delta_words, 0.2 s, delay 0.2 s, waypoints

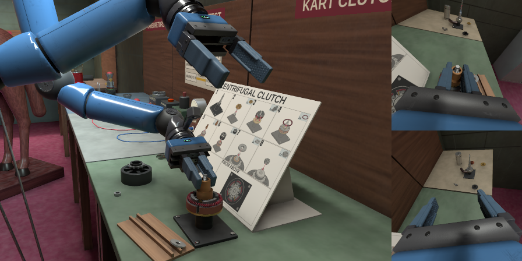R 67 42 492, 58 54 -60, -72 0 -69, 90. L 23 280 664, 39 34 -86, -91 1 -41, 23. Base. Camera 1234, 0 25 97, 100 -2 0

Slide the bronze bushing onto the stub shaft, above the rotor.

R right 0 tipaway 0 L down 4 tipaway 0 close 4 B500500500
